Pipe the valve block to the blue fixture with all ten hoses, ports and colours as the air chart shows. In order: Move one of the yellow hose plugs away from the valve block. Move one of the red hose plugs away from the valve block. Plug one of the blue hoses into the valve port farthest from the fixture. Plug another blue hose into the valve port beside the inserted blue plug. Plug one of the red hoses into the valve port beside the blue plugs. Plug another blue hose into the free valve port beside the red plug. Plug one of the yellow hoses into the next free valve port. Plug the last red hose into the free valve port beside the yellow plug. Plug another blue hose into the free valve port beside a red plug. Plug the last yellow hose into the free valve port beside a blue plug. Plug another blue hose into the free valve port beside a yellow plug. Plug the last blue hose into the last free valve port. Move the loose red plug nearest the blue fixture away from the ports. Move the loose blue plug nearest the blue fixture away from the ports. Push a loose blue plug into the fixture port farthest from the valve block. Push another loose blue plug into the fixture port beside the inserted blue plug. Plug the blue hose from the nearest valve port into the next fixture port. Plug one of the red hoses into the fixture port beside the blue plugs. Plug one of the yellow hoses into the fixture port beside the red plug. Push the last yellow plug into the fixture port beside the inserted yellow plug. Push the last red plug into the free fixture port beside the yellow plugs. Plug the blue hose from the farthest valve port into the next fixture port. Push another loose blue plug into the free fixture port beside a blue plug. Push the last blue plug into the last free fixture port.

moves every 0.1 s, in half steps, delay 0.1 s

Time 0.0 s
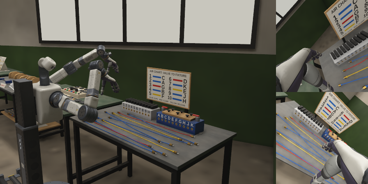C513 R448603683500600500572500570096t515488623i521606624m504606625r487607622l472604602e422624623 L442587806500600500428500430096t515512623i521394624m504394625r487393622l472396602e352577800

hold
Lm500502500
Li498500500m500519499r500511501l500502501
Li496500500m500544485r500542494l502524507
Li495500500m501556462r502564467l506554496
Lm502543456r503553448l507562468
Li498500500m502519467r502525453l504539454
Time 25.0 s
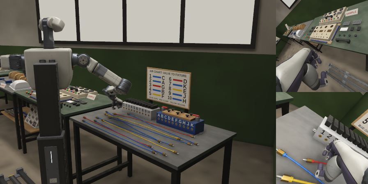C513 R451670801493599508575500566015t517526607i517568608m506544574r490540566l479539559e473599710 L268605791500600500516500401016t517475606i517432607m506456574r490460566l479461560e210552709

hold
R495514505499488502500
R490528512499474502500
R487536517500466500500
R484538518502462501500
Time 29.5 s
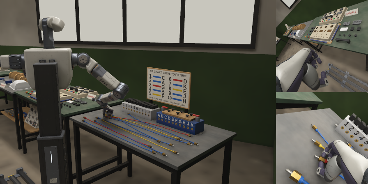C513 R429685787491599505550500587005t517531607i518559609m507545563r490542556l478542551e468605701 L268605791500600500516500401016t517475606i517432607m506456574r490460566l479461560e210551709

Rt499488500i498513498m500498507l501497505
Rt500489500i499509499m500498508r500499507l501498506
Rt500494499i500502501m500500506
Ri500498501m499501505r500500504l500500504
Rt500499499r500500502l500499502
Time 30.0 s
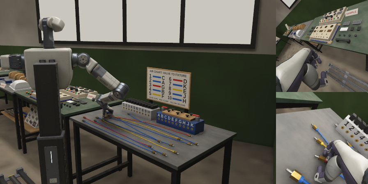C513 R429685787491599505550500587023t517519606i517570608m507543572r490541563l479540557e468605701 L268605791500600500516500401016t517475606i517432607m506456574r490460566l479461560e210551709

R500500500t500502500r500500503l500499502
Rt500504500
R500496500
R500478500t500504500
R502456501t500507499i501493498m500500499r500500499
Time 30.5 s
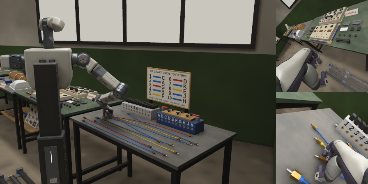C513 R429684787491599505550500587019t517522606i517569608m506544574r490541566l478539559e468605701 L268605791500600500516500401016t517475606i517432607m506456574r490460566l479461560e210551709

R514446502500502500500t501515496i503485494m501500497r500500497l501501498e531462509
R532448503500508500500t500502499i500497499m501500500r500500499l501500500e533454509
R565464506500518500500t500497501i499506502m500500502r500500501e532452503
R593480508500526500500m500500502
R611490511500530500500l500500501
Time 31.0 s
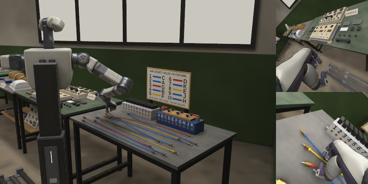C513 R439673787492599506558500582012t517527605i518565607m506543574r490540566l479539559e475595702 L267605791500600500516500401016t517475606i517432607m506456574r490460566l479461560e210551709

R616492510500530500500
R613492511500530500500e520458504
R601492510500528500500
R583492509501522498500
R563496503499516498500
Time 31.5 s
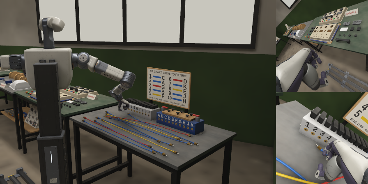C513 R468671790493599508577500563016t517525606i517568608m507544574r490541566l479539560e481584702 L268605791500600500516500401016t517475606i517432607m506456574r490460566l479461560e210551709

R535498502500510500500
R512500501500504500500
hold
R498500499
hold
